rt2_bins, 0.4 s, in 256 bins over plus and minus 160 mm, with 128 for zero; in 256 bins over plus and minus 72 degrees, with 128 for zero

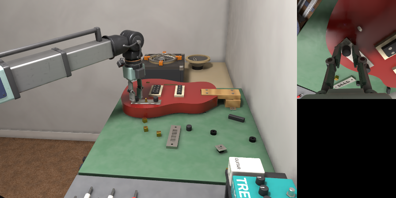R 611 -487 75, 0 0 -100, 77 -64 0, 26. Base. Camera -322 -708 526, 88 16 -44, 16 -99 -5

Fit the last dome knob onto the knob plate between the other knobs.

0 128 128 135 128 128 128 180 128 128 128
